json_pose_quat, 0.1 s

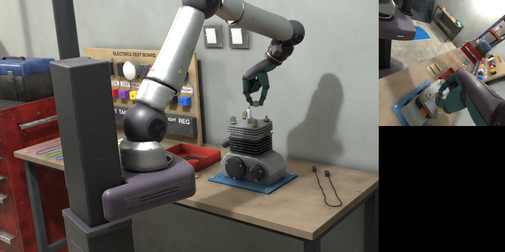R 503 108 1074, 0 0 -100, -62 78 0, 5, tips 15 32 124, 16 59 125, 7 45 63, -10 42 56, -22 42 51. Base. Camera -523 -1169 1451, 50 82 -26, 84 -54 -7
{"arm": {"position": [0.503, 0.108, 1.074], "rotation": [0.002, 0.330, -0.944, -0.001], "gripper": 0.005, "thumb": [0.015, 0.032, 0.124], "index": [0.016, 0.059, 0.125], "middle": [0.007, 0.045, 0.063], "ring": [-0.010, 0.042, 0.056], "little": [-0.022, 0.042, 0.051]}, "base": [0.000, 0.000, 0.000]}

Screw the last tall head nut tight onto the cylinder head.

{"arm": {"position": [0.554, 0.125, 1.055], "rotation": [0.003, 0.471, -0.882, 0.000], "gripper": 0.000, "thumb": [0.016, 0.042, 0.122], "index": [0.017, 0.049, 0.122], "little": [-0.021, 0.041, 0.052]}}
